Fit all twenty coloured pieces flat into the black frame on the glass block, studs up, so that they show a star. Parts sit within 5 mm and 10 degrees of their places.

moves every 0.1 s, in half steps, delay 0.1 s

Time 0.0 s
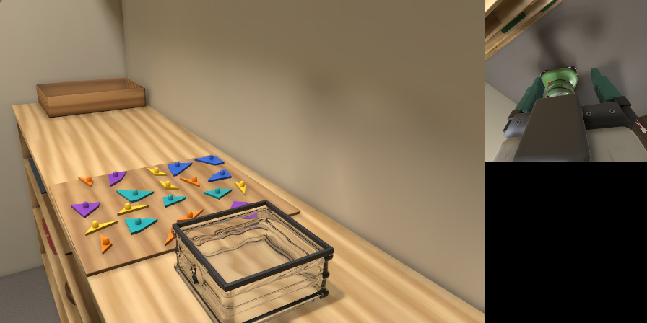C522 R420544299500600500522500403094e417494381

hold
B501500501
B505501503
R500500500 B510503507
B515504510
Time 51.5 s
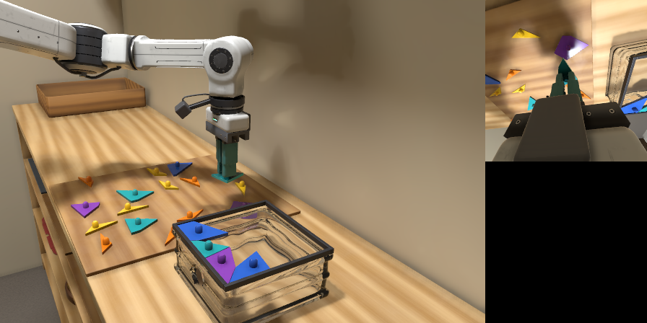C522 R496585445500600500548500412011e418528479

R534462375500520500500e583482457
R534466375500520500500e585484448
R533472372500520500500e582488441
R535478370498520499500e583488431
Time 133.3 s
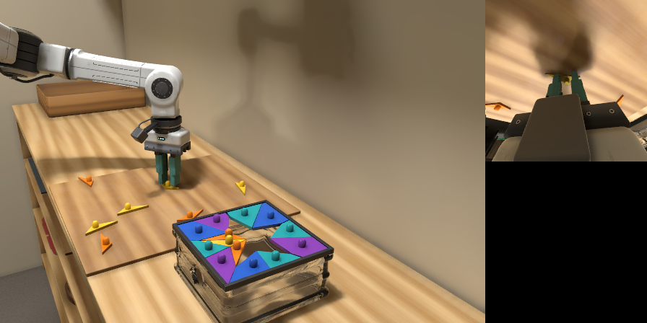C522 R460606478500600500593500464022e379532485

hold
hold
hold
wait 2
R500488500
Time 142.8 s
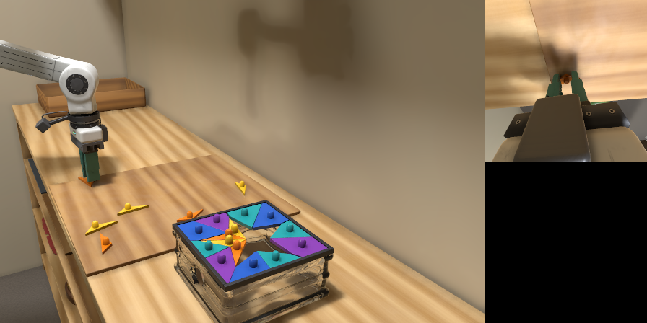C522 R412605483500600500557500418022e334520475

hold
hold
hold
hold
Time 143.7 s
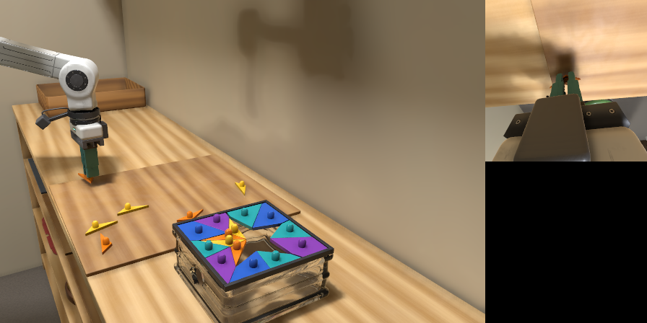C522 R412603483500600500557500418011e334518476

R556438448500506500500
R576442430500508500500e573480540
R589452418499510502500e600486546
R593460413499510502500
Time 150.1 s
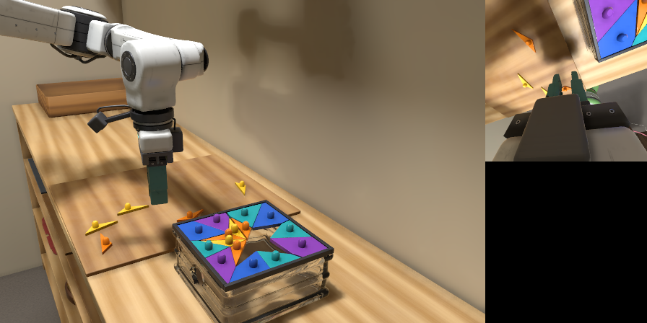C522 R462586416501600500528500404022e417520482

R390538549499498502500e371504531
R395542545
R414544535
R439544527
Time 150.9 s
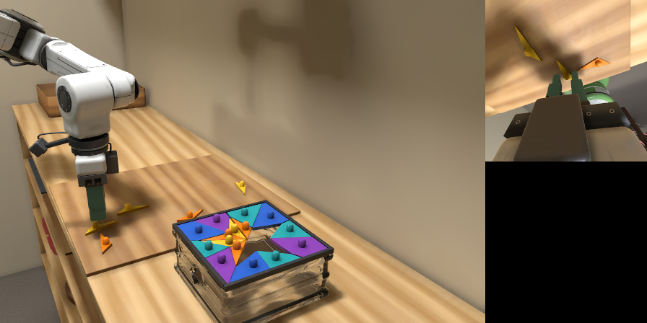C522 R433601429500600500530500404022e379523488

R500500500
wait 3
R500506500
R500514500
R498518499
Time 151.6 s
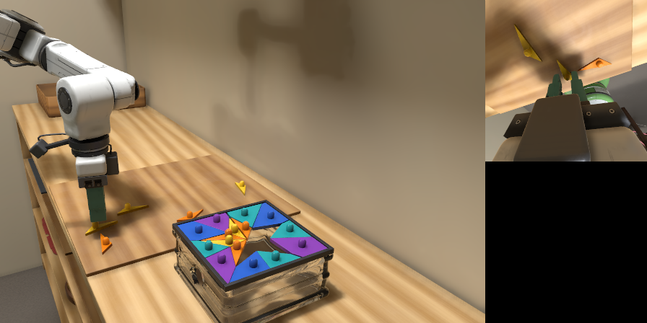C522 R433602429500600501530501405022e379524488

R498516499500500500478
R500510500
R500506500
hold
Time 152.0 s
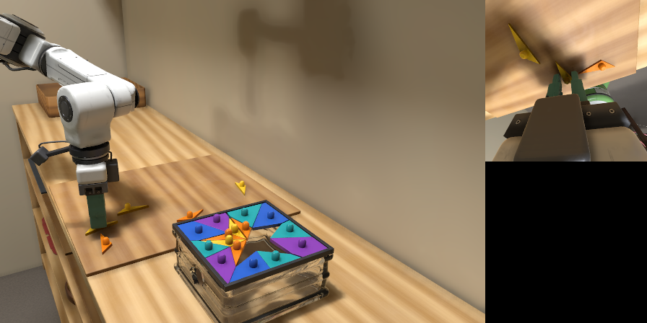C522 R433605429500600500530500405022e379526487

R500500500
hold
hold
hold
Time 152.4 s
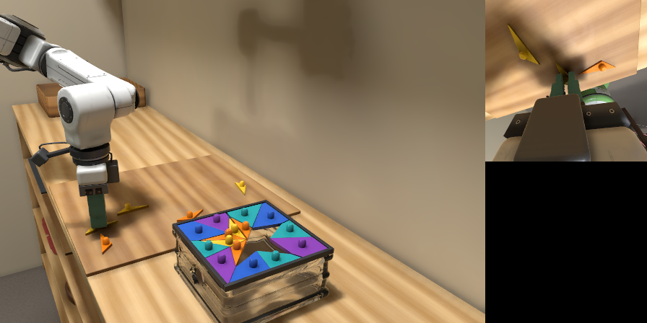C522 R433606429500600500530500405011e379526487

hold
R500488500
R504472498
R520452491e529478506
R542438480e557476506
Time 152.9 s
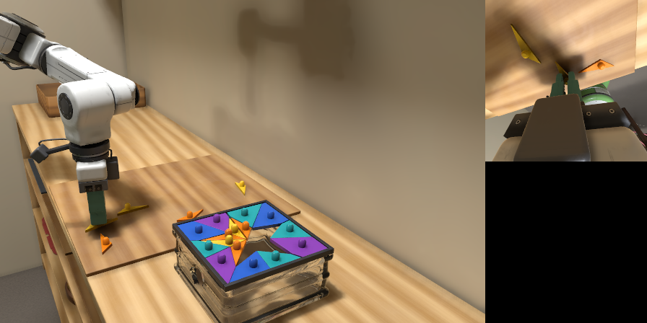C522 R433603429500600501530501405011e379525488

R571432468500504500500e594480500
R595432457500506500500e623484490
R612438450e633486480
R617446449498504499500e632484466
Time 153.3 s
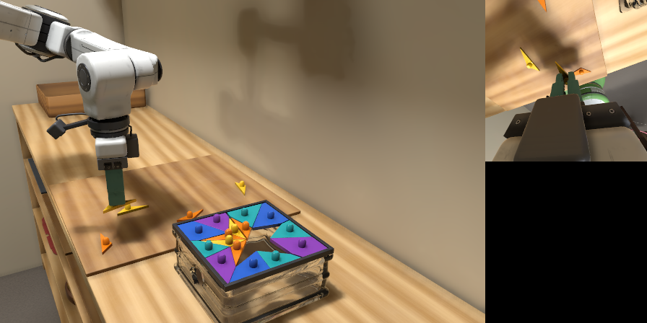C522 R447589423500600501528501404011e397520487

R620454446498506499500e627482457
R621460444500506500500e622480450
R623466446501506498500
R626472445500506497500
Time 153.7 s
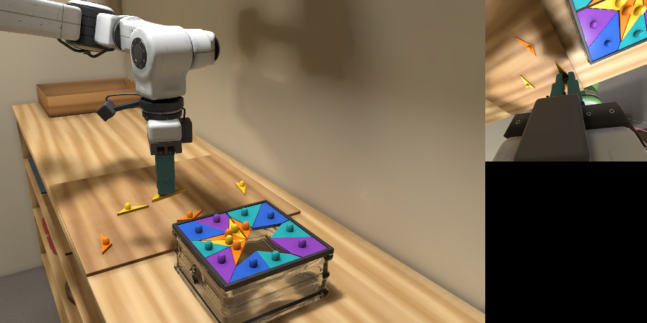C522 R473579412499600500524500403011e425516479

R626484445498504499500
R621498447498504499500e588490425
R601518456500504497500e569498432
R576530467501504496500
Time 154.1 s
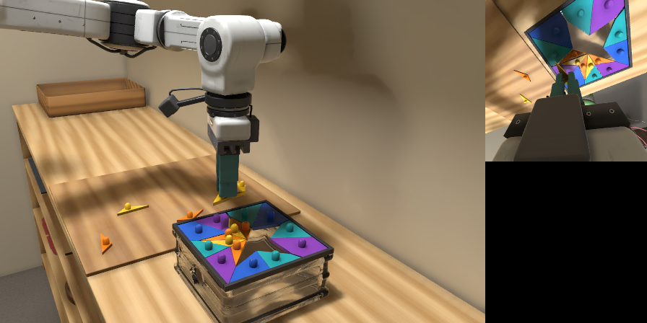C522 R496575402499600500521500402011e446514464

R545536483
R519532495
R504518501500500500500
R500506500
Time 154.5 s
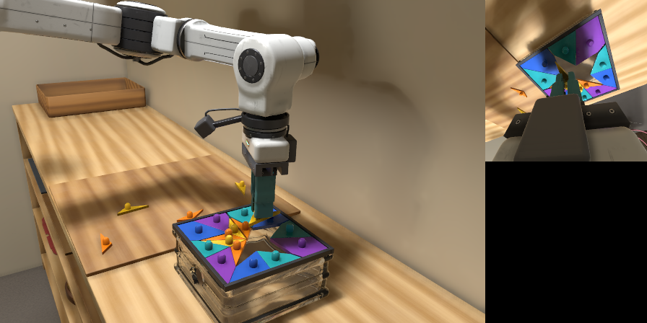C522 R510582396500600500519500402011e453517456

hold
hold
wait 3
R499500502
hold
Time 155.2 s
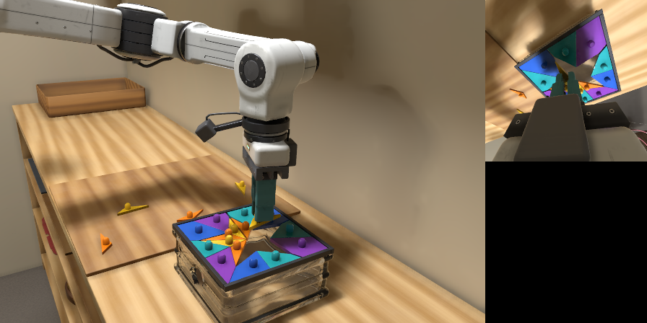C522 R510583396500600500519500402011e453517455

hold
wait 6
R500502500
R500506500
R500510500502500501500
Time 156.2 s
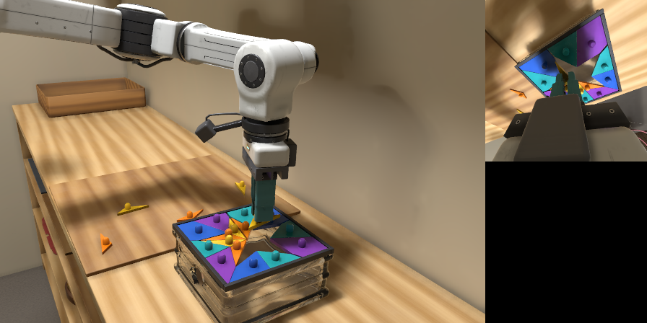C522 R510583396500600500519500402011e453518456

R500510500
R500510500
R500512500
R500512500
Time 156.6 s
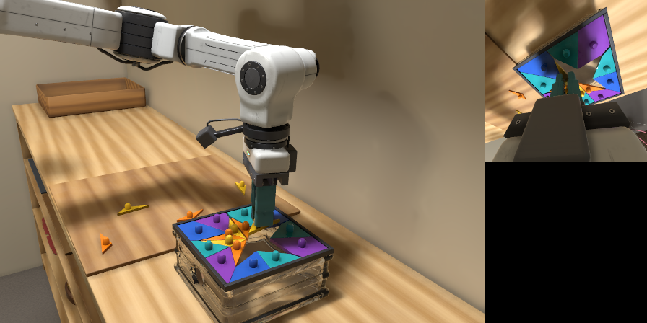C522 R510585396499600501519501402011e453519455

R499508502
R497504503
R497504503
hold
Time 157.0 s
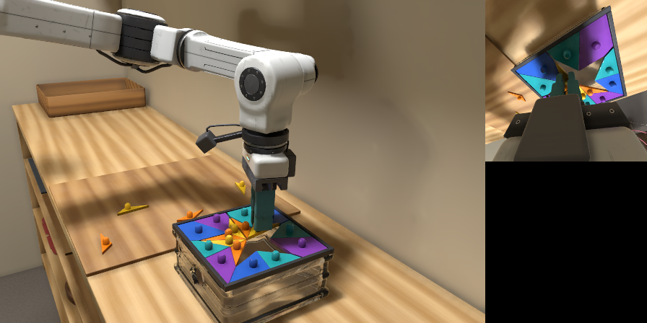C522 R510587397500600500519501402011e453520455

R500502500
hold
hold
R500500500500500500511
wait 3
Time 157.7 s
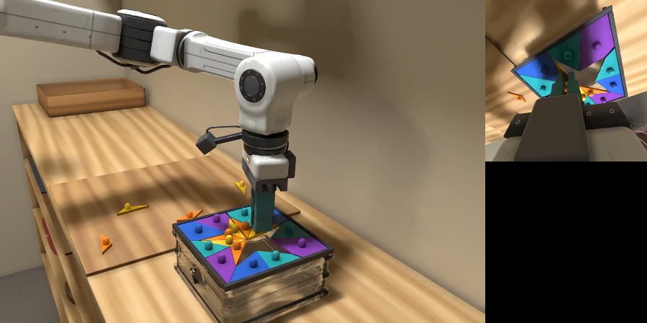C522 R510588397500600501519501402011e453520455

hold
hold
hold
hold
R498486499
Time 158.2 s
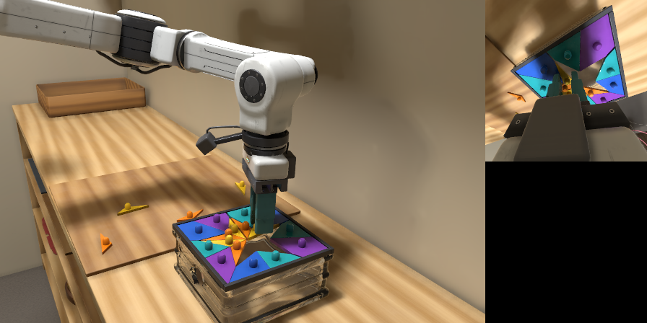C522 R510588397500600500519501402022e453520455

R494474501
R471462510501498498500
R442462517500494500500e467480543
R406472526500492500500e447484560
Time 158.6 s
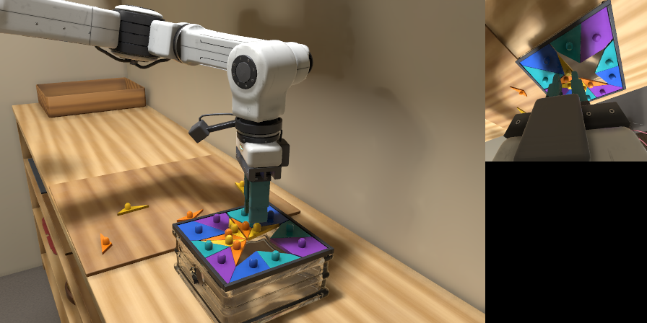C522 R506582398500600501520501402022e451518457

R381488531500490500500e430494569
R370500535500488500500
R367510535499488502500
R365524534499488502500
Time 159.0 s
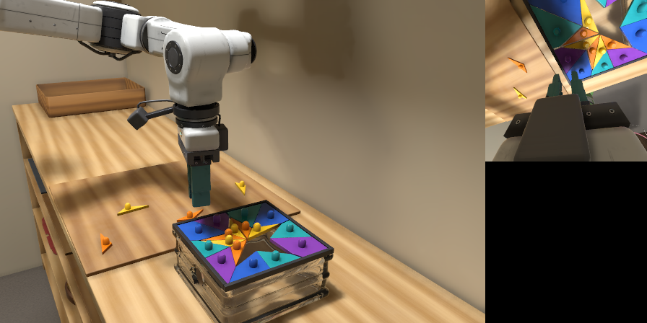C522 R481580404501600501528500404022e437517471

R367532535499488502500e397520552
R373544535500488503500e396522544
R384554531500488503500e398524535
R408564523499492502500
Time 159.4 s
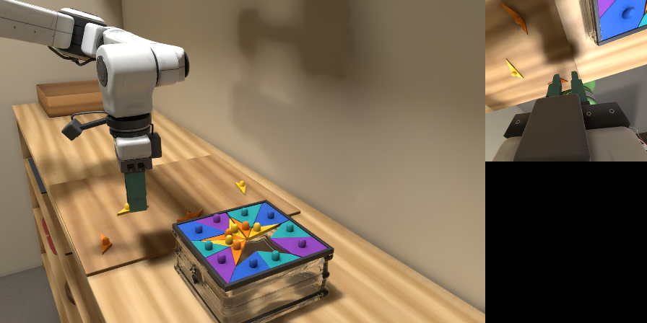C522 R454588412500600500536500407022e416522482

R439566514499496502500
R468554507
R487536503500498500500
R497516500
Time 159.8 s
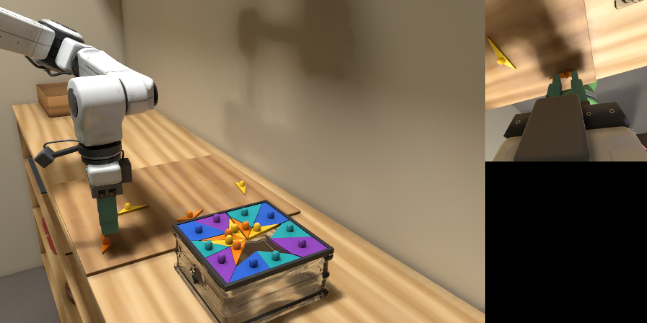C522 R443600414500600500539500408022e401528485

R500504500
hold
R500500500
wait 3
R500508500
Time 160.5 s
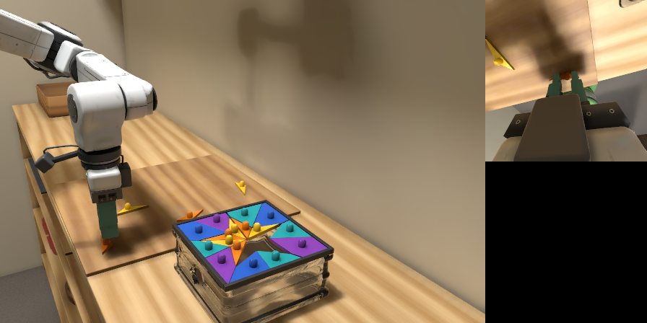C522 R442602414500600500539500408022e400529484

R498516499
R500518497
R501514498500500500478
R500510500
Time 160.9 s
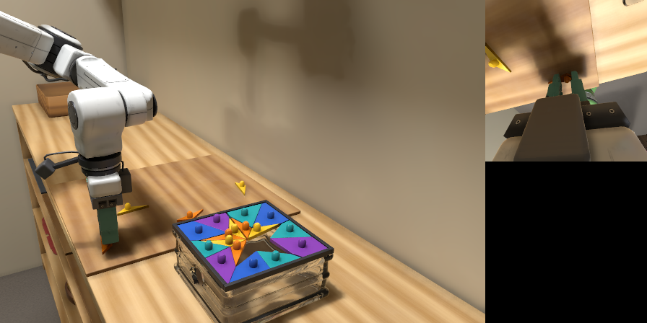C522 R442604414500600500539500408022e400531484

hold
R500502500
hold
R500500500
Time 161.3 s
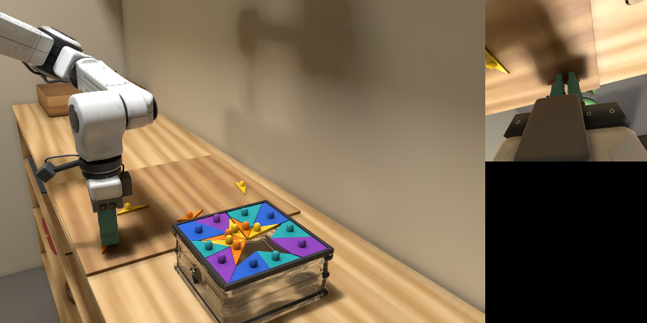C522 R442606414500600500539500408011e400532484

hold
hold
R500488500
R500472500
R507446498500504500500
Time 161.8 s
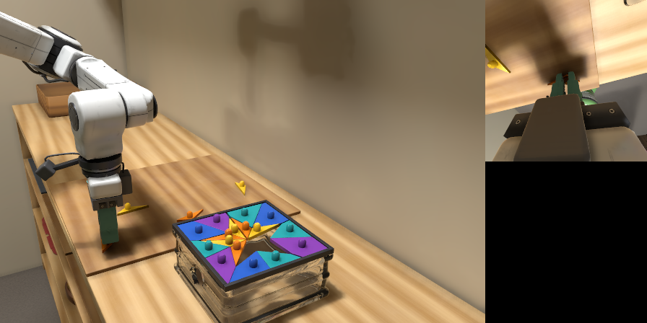C522 R442604414500600500539500408010e400531484

R519424492500510500500e537454505
R544410484502522501500
R572406476500534500500
R594418468500546500500
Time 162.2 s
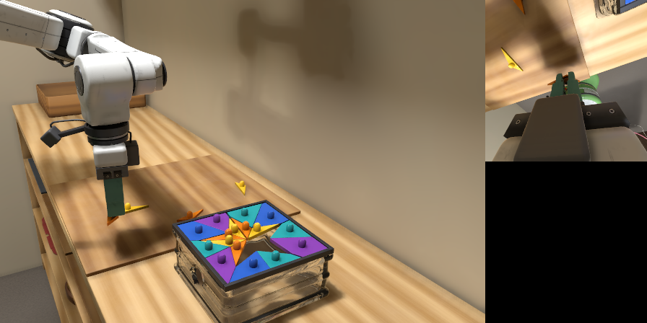C522 R447590413500600500532500405010e407523485

R607438464500554500500
R616458461500558500500
R620470459500558500500e596468447
R622484459498560499500e588472443
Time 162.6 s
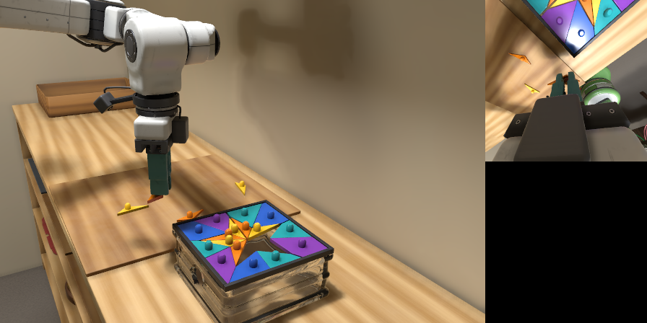C522 R472576405499600500490500401010e429513477

R622494459500560497500
R621506460500560497500
R616514461500558497500
R599526468498550499500
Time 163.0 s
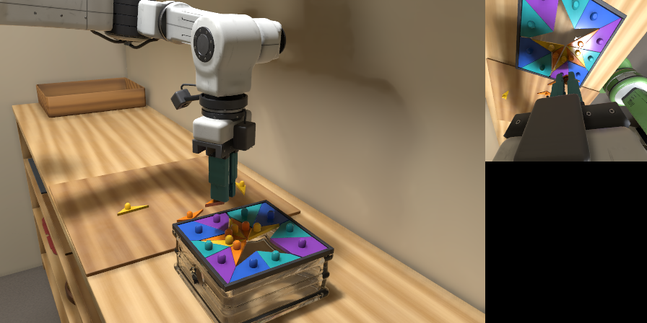C522 R498575396499600500448500414010e447510464

R577532476501538498500
R548532485501524498500
R525528492500512497500
Re504500495
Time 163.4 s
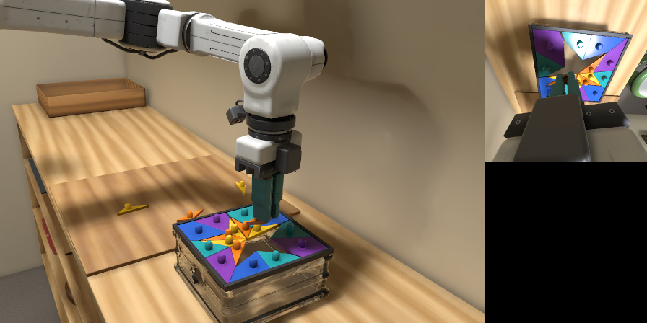C522 R511580392499600500430500429010e456513453

R502506501
R499500502500500500500
hold
R500500500
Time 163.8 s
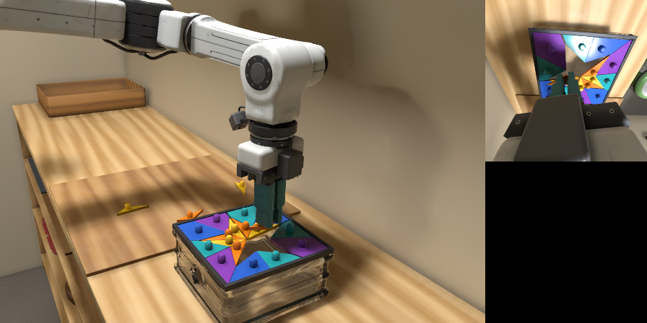C522 R512583392500600500428500430010e457513452

hold
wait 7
R500504500
R500508500
R498510499
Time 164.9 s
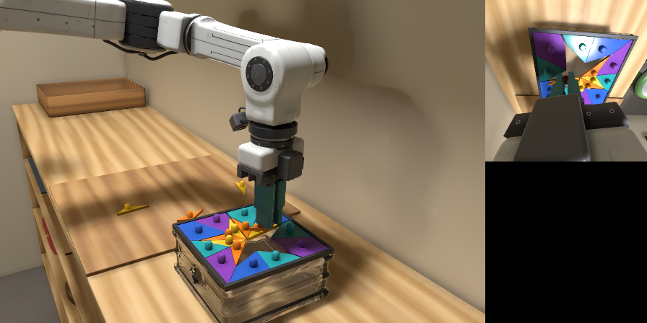C522 R512583392500600500428500430010e457513452

R498510499
R500512500
R502512501
R500510500
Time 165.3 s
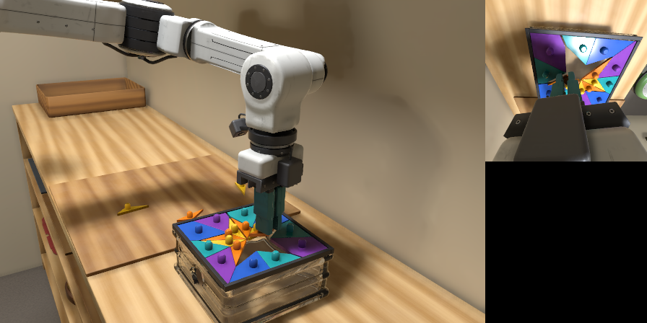C522 R512586392500600500428500430010e457515452

R500506500
R499504502
R499502502
R498504499
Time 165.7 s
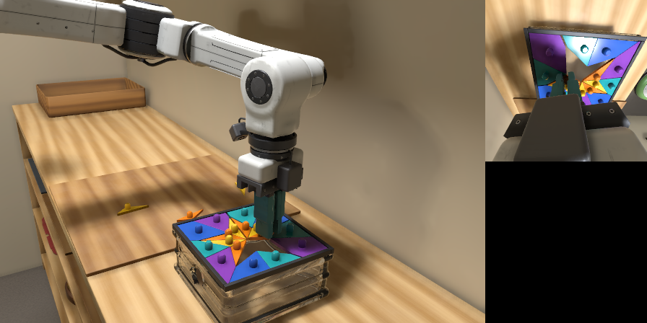C522 R512587392500600500428500430010e457516452

R498502499
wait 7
R500500500500500500512
hold
hold
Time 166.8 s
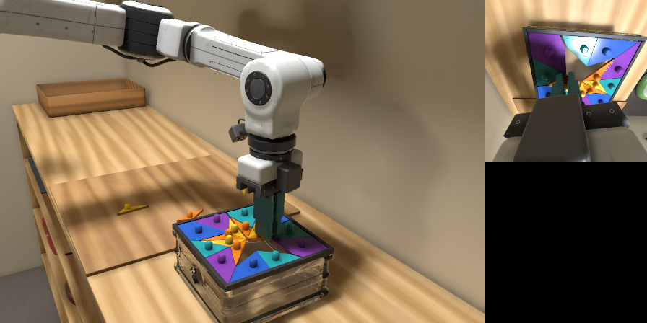C522 R512588392500600500428500430010e457516452

hold
hold
R500498500
hold
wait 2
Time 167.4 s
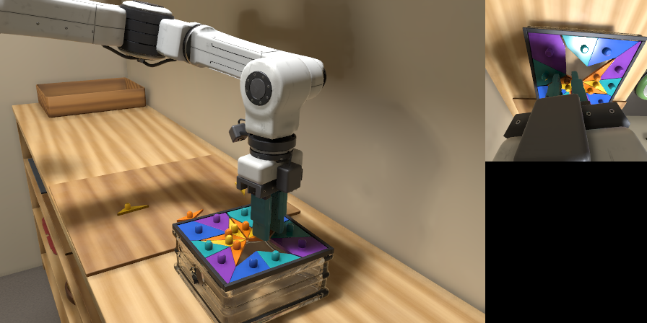C522 R512588392500600500428500430022e457516452

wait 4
R500488500
R496474502
R476466519500496500500
R451470540500492500500
R425482563500486500500e439486574
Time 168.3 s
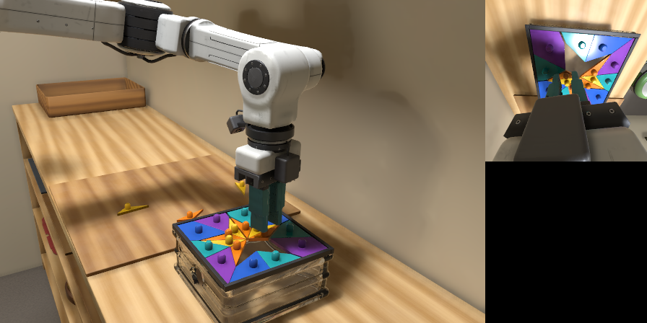C522 R512584392500600500429500430022e455514454

R405494577502482501500e420490584
R395506587500480503500e403502586
R393514588499480502500e391506581
R392520587500482500500e385504573
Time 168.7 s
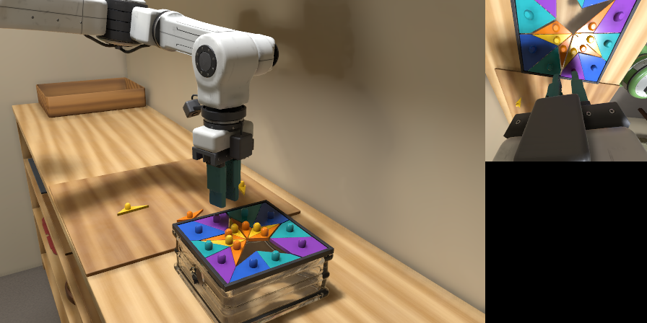C522 R495581406501600500437500423022e439513471

R393524585502482501500e378504566
R393528585500480503500e368510557
R396530585499480502500e362510544
R398536582500482500500e361506533
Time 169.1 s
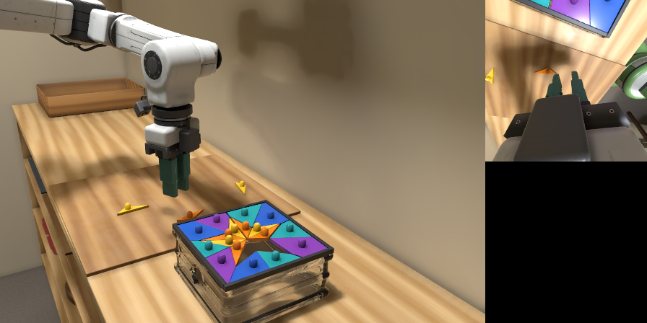C522 R469587427500600500450500414022e412514485

R404540579502482501500e367502523
R418544567502484501500
R437546551499490502500
R464540528499494502500
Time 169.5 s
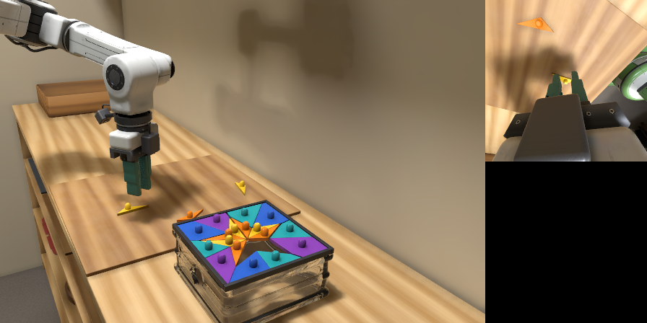C522 R451594441500600500460500408022e384516490

R485530511
R497516503
hold
hold
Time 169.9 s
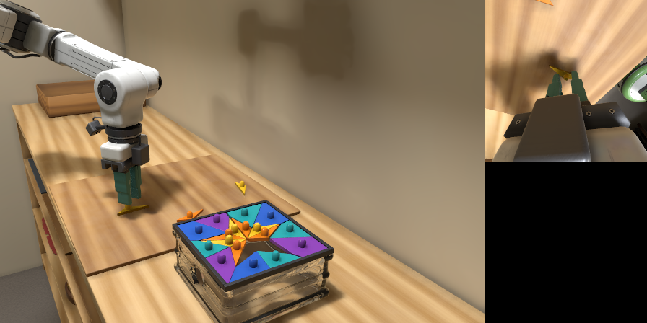C522 R444602447500600500464500407022e377519489

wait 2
R498508499
R498516499
R500518500
R500514500500500500478
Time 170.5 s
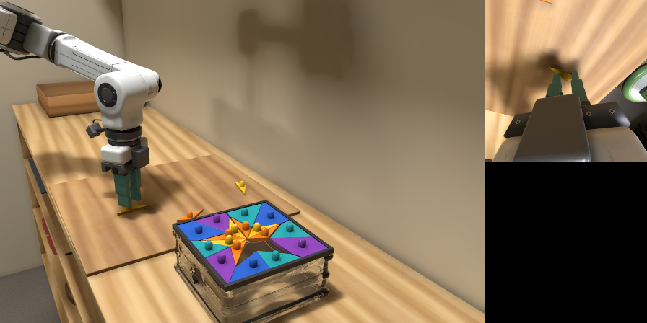C522 R444603447500600500464500407022e377520489

R500510500
R500506500
hold
hold
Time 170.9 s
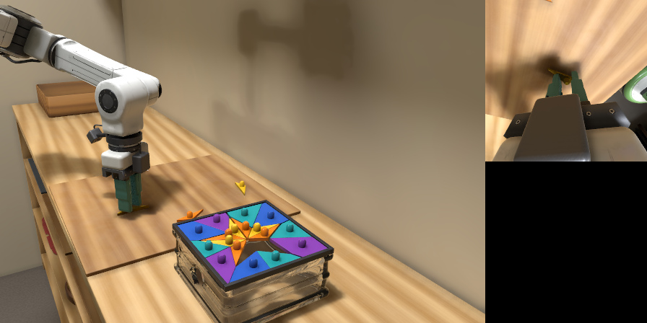C522 R444606447500600500464500407022e378521489

hold
hold
hold
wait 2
R500488500
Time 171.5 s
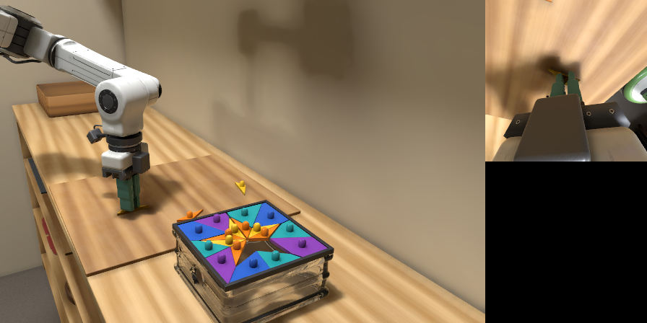C522 R444606447500600500464500407010e378521489

R503474497500502500500
R513454487500506500500
R527440473500514500500
R551434454500526500500e580462504
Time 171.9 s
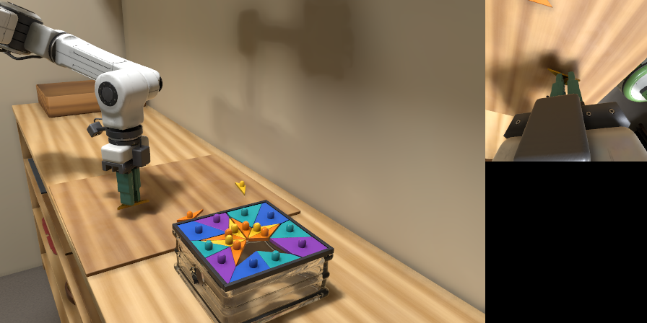C522 R445601446500600500462500407010e379519489

R569436438500534500500
R582442425500540500500
R588450419500544500500
R590458416500544500500e633482462
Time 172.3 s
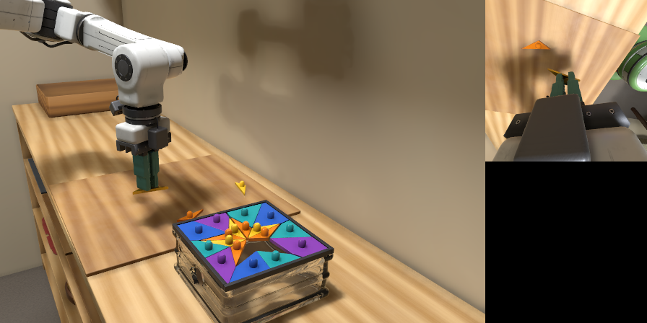C522 R459587434500600500442500419010e399512489

R591464415500544500500e626482454
R593468416498546499500e620484443
R593474416498546499500e613486435
R594480414500546497500
